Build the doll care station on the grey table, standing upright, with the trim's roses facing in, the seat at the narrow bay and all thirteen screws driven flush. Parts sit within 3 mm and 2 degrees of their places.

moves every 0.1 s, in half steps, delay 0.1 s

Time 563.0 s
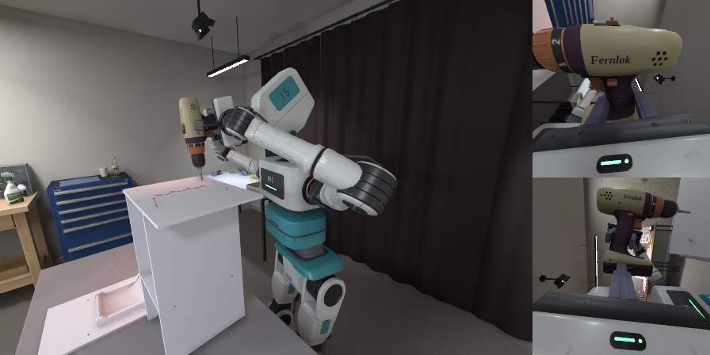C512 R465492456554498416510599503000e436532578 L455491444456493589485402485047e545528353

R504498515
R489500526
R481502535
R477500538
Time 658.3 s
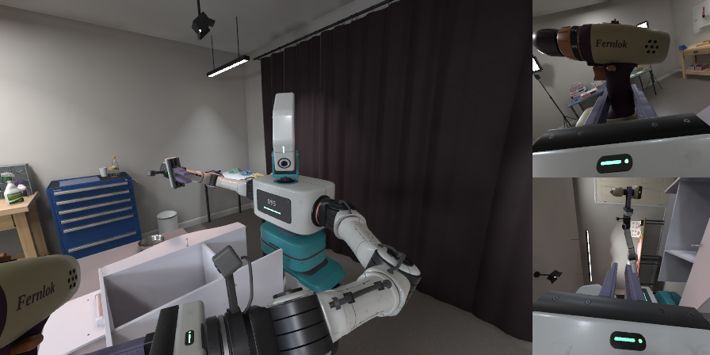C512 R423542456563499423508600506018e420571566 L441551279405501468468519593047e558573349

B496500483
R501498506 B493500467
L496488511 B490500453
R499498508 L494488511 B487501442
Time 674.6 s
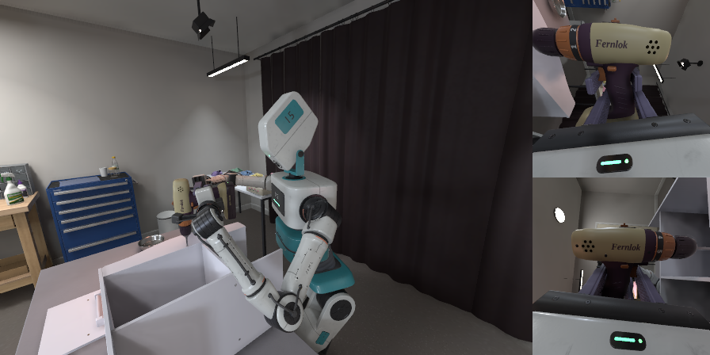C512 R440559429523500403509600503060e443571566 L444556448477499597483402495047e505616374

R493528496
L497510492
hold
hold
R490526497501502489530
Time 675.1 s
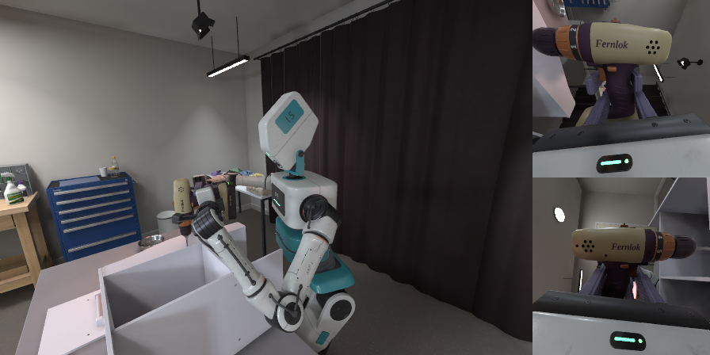C512 R440559429522501403509600503060e443571566 L445556448477499597484401495047e506616374

hold
hold
hold
L496510494497502492500
hold
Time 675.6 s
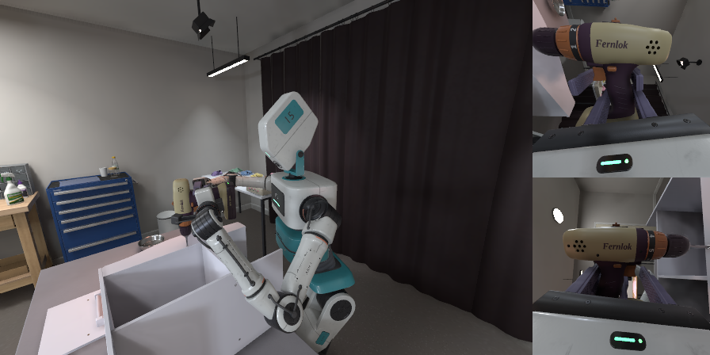C512 R440562429523501403511599503091e443572567 L444556448478499598483402495047e505616374

hold
hold
R492478498500502500500 L497484496497500496500e495480488
R492454498498502504500 L497456496496500498500
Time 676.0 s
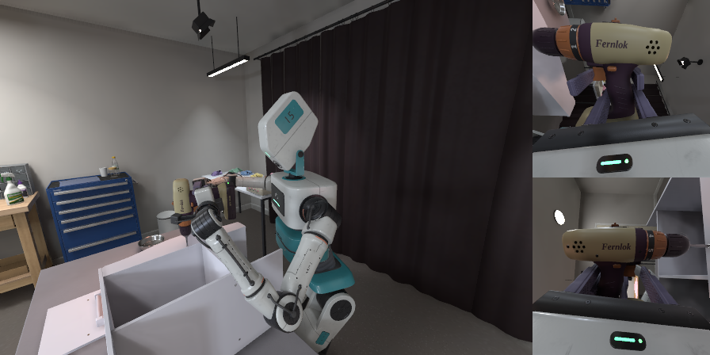C512 R440562429522500402512599503090e443573567 L444556448479499598483402495047e505616374

R500440500 L499430497
R505436503 L506422501499498506500
R502438510 L504430502
R497444521 L502440501
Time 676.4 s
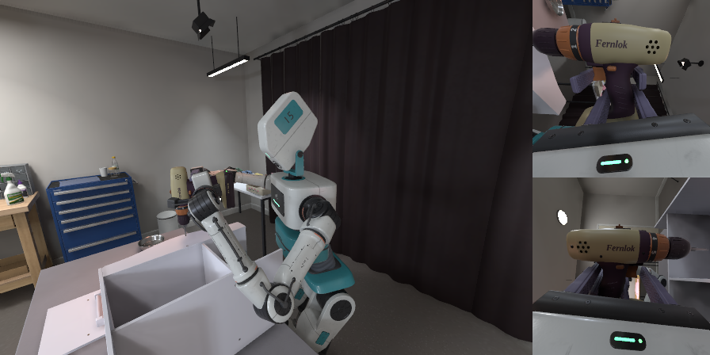C512 R439547429521500402510599502090e444563566 L444542447478501598482402497047e498604372

R489464555 L502462501
R482486585
R482498596
R483500588
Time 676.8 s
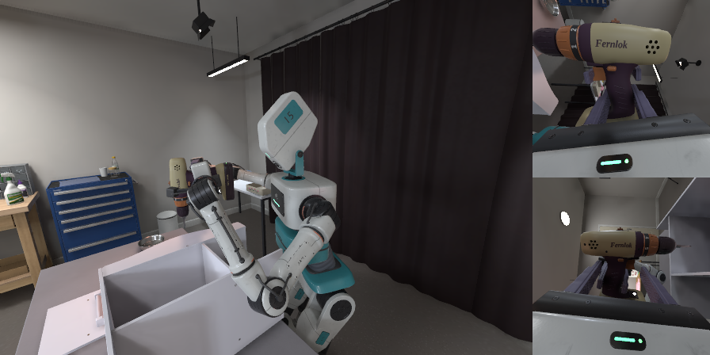C512 R436542442521500402511599502090e447562574 L444538447478501598482402497047e496602372

R487500572
R492502552
R497500528
R500500509
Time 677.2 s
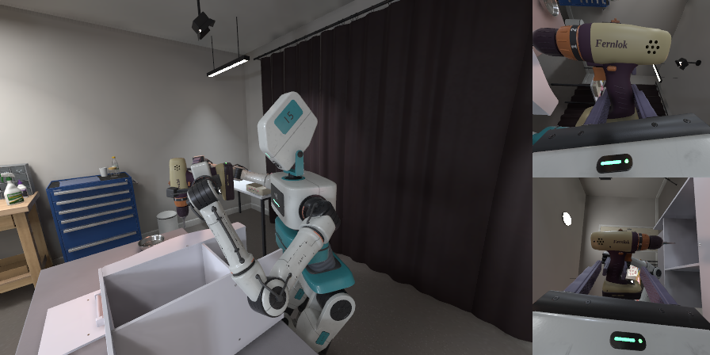C512 R433542456521500402511599502090e452565585 L444538447478501598482402497047e496602372

hold
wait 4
L500496500
hold
hold
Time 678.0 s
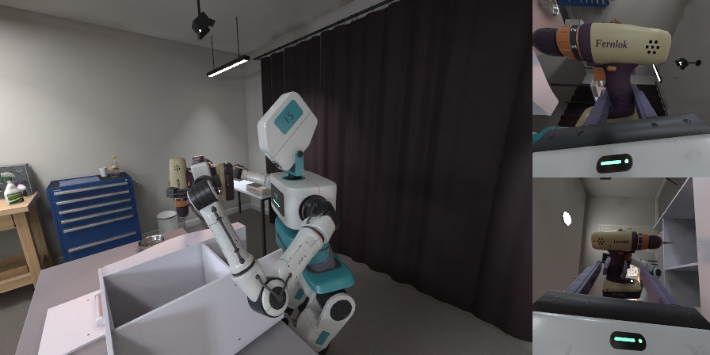C512 R433543457521500402511599502090e452565586 L444538447478501598482402497047e496602372

hold
L482476487505490503500
L461458467510478503500
R500500500 L443448445514466503500e517486479
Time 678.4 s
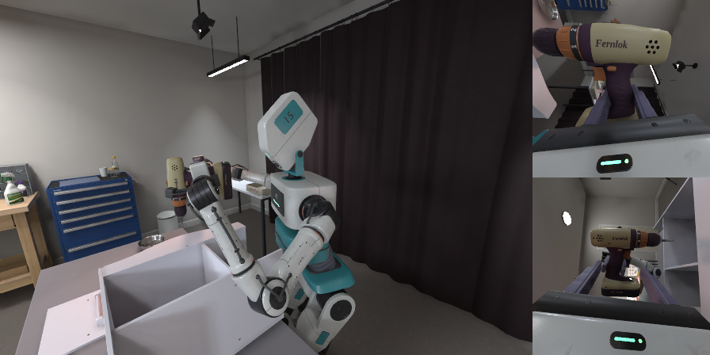C512 R433543457521500402511599502090e452565586 L441536445473498596482402493047e496602372

L437446429517458502500
L436452413515454501500
L441460404513454500500
L449472395511454501500
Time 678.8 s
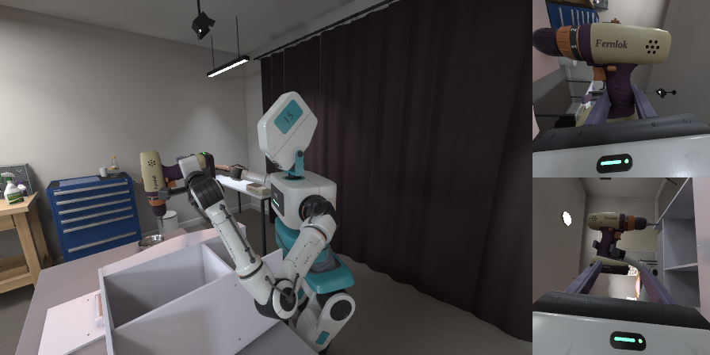C512 R432543456521500402511599502090e452565586 L425526426441488580487404476047e503599365

L458480390509456500500
L466490387505456498500
L472496386503456499500e556486468
L482500384501456498500e561482468
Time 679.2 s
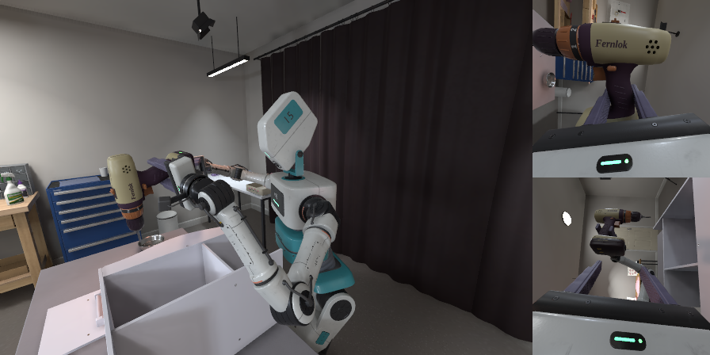C512 R432543456521500402511599502090e452565586 L416525401417487554494405468047e514597359

L491502382497456496500e555484474
L500504384496458496500
L506508385495458497500
L512512385493458496500
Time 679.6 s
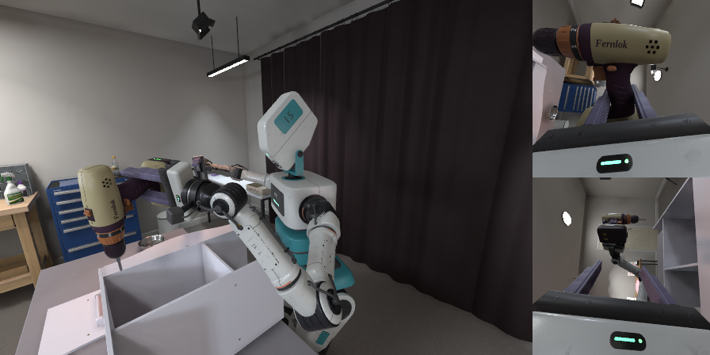C512 R432543456521500402511599502090e452565586 L415528378405491529500405469047e523594354

L521510385490458493500
L529510387488458492500
L534510390486458493500
L541512391483458489500
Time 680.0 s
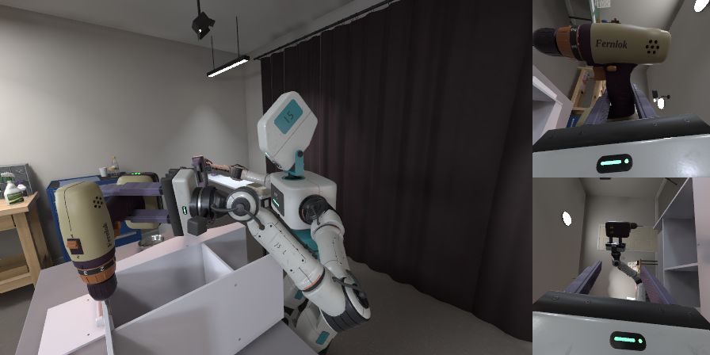C512 R432543456521500402511599502090e452565586 L419533352400497497503403476047e536590351

L547512392482456487500
L554510395480456486500e542476496
L560510398478456485500e534482499
L562508401477456484500
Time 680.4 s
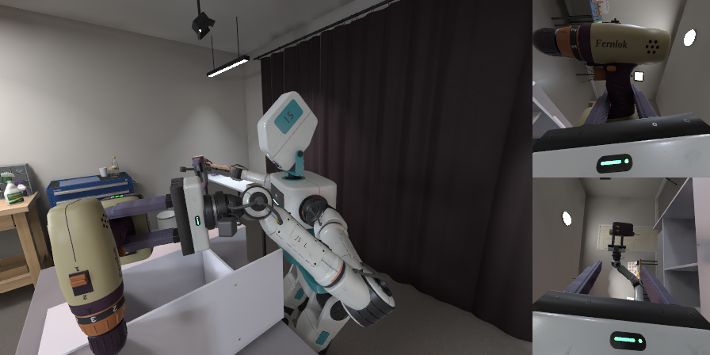C512 R432543456521500402511599502090e452565586 L429537328407505465499401489047e547585350

L566506408476458481500
L566506417475458479500
L566504421474460476500
L564506429473462473500
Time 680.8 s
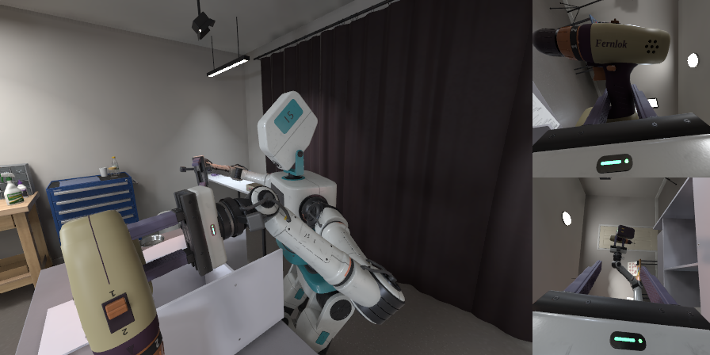C512 R432543456521500402510599502090e452565586 L443541308424509436486401503047e552583350

L564506434473462473500
L561510441472464471500
L556516445473464469500
L550526449475466465500
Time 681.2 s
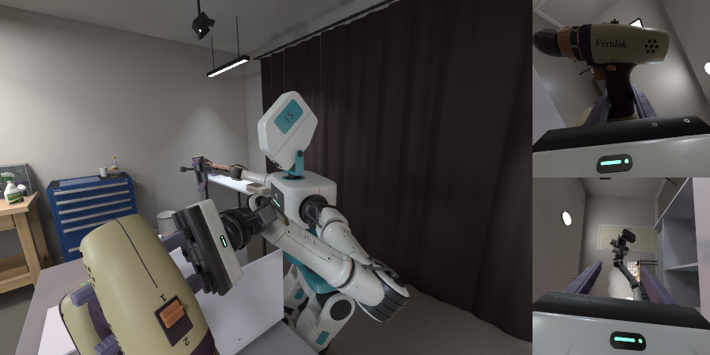C512 R432543456521500402510599502090e452565586 L455545294446508416463408515047e554582350

L547534450476468463500
L544548452477470460500
L540560455480472459500
L539572457485474459500
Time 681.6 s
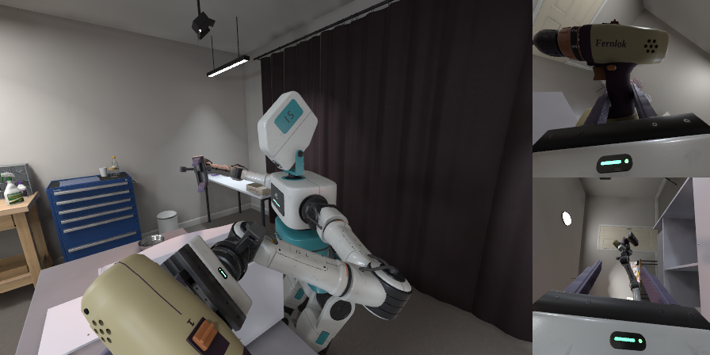C512 R433543456521500402510599502090e452565586 L465556282470504405436425517047e555581350

L539580461488476461500e504516502
L539586466489480463500e498534504
L538590472493482465500e500532504
L540588477496484467500
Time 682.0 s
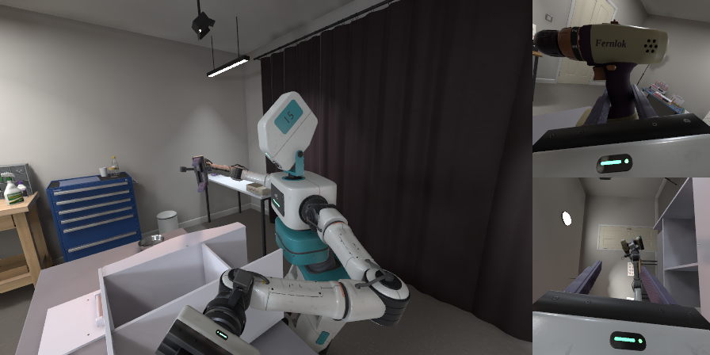C512 R432543456521500402510599502090e452565586 L473576273487502401416447510047e555585350

L539586484498486468500
L540584486499488470500
L539582488500488473500
L537568494500490478500
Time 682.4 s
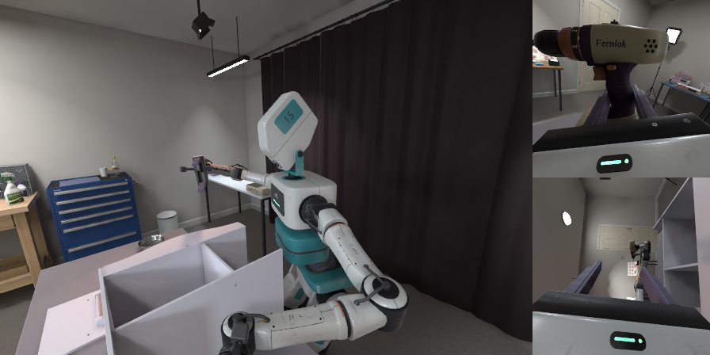C512 R433543456521500402510599502090e452565586 L482600268499503400405469500047e557591352

L530556497500494482500
L525540499501496485500
L520528501502496487500
L511510501
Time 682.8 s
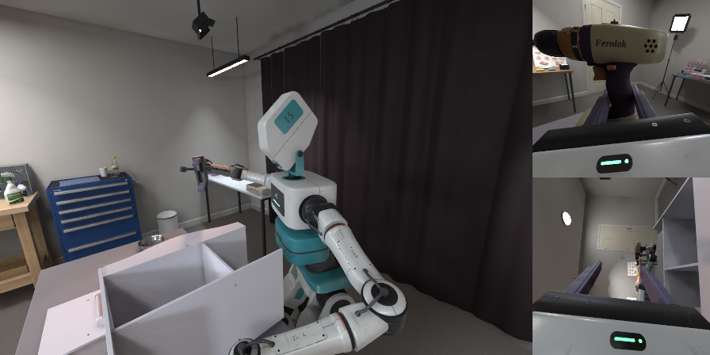C512 R433543456521500402510599502090e452565586 L487611268502504400403478497047e557593353

hold
hold
hold
L501490503497500496500
L501490503498500495500
